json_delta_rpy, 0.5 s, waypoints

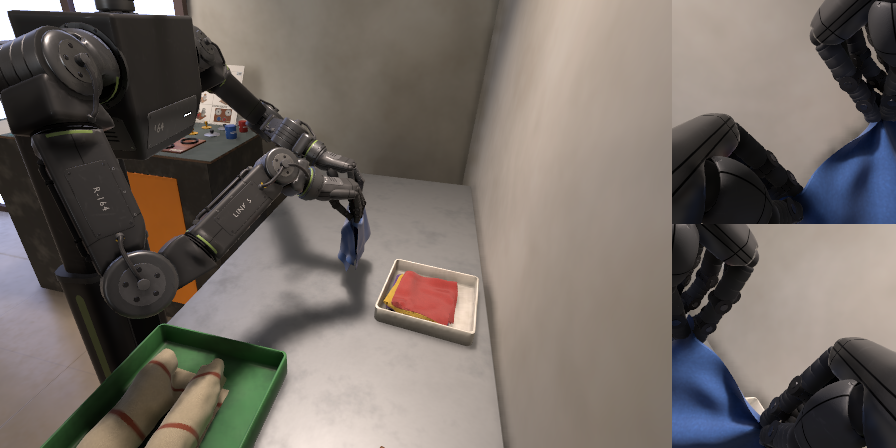R 484 3 1022, 37 19 -91, 85 34 41, 0, tips 13 32 105, 19 40 105, 3 42 105, -10 38 102, -24 40 92. L 475 98 1023, 40 -12 -91, -89 18 -42, 0, tips 10 -34 104, 17 -43 106, 3 -47 105, -11 -38 102, -24 -40 92. Base. Camera 510 -711 1383, -7 88 -48, 99 10 3

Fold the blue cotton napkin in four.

{"right": {"position": {"x": 62.9, "y": -15.0, "z": 23.6}, "rotation": {"roll": 0.9, "pitch": -9.4, "yaw": -8.5}, "thumb": {"thumb_x": 2.6, "thumb_y": 25.2, "thumb_z": -11.7}, "index": {"index_x": -3.1, "index_y": -14.3, "index_z": -6.3}, "middle": {"middle_x": 0.4, "middle_y": -5.2, "middle_z": -2.7}, "ring": {"ring_x": 0.0, "ring_y": 0.1, "ring_z": 0.1}}, "left": {"position": {"x": 76.5, "y": -14.3, "z": 23.6}, "rotation": {"roll": 0.6, "pitch": -9.4, "yaw": -8.3}, "thumb": {"thumb_x": 5.0, "thumb_y": -21.4, "thumb_z": -10.6}, "index": {"index_x": -1.2, "index_y": 15.6, "index_z": -7.1}, "middle": {"middle_x": 0.4, "middle_y": 4.7, "middle_z": -2.1}, "ring": {"ring_x": 0.0, "ring_y": 0.1, "ring_z": 0.0}}, "base": {"forward": 0.1, "left": -0.1, "turn_left": 0.0}}
